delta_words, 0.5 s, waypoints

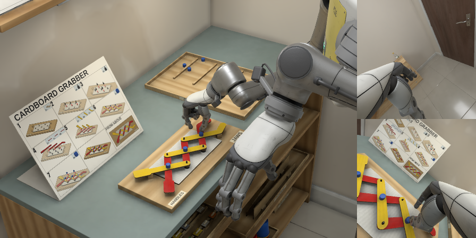R 19 1090 1490, 0 100 -1, -89 1 45, 11, tips 15 31 133, 16 71 135, 7 47 80, -11 44 71. L 97 680 740, 0 100 1, 72 0 70, 104, tips 9 10 133, 25 -112 135, 6 -113 135, -11 -113 131. Base. Camera 1159, -2 58 82, 100 4 0

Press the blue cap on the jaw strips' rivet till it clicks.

R left 1 up 21 away 14 cw 2 open 18t498487501i500508500m500500500r500500500 L left 3 away 1 tipaway 0 B500500500
